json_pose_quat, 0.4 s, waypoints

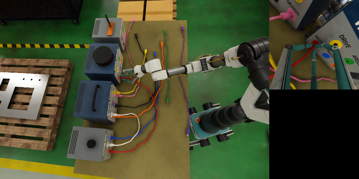R 625 -477 54, 77 -23 -59, -10 -96 25, 12, tips 0 -15 198, 7 4 197, -13 6 198. Base. Camera 541 16 1089, 2 -34 -94, -96 27 -12
{"arm": {"position": [0.625, -0.477, 0.054], "rotation": [0.136, 0.891, 0.009, 0.434], "gripper": 0.012, "thumb": [0.000, -0.015, 0.198], "index": [0.007, 0.004, 0.197], "middle": [-0.013, 0.006, 0.198]}, "base": [0.000, 0.000, 0.000]}

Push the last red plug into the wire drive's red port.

{"arm": {"position": [0.624, -0.477, 0.054], "gripper": 0.021, "thumb": [0.000, -0.018, 0.198], "index": [0.015, 0.008, 0.198], "middle": [-0.017, 0.008, 0.198]}}
